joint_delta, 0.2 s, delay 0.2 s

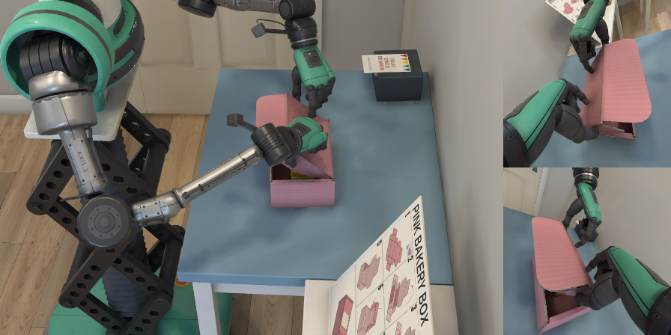R joints 19 41 -27 108 77 -56 -28, 443 -87 979, 3 33 -94, 53 79 30, 29, tips 14 15 124, 15 75 125, 7 43 73, -10 41 64, -21 39 58. L joints 36 31 -40 104 62 -75 -12, 446 47 986, -12 -5 -99, -51 86 1, 32, tips 13 -12 125, 15 -75 125, 7 -44 71, -10 -41 64, -22 -40 57. Torso joints 369. Base. Camera 494 -1341 2080, -9 73 -67, 100 8 -5

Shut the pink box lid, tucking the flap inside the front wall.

R500499498499497500501497t501502500i500499500m500500500r500500500l500500501 L658374442287490294671515t501511500i500485501m500500502r500500501l500500502 B500500500
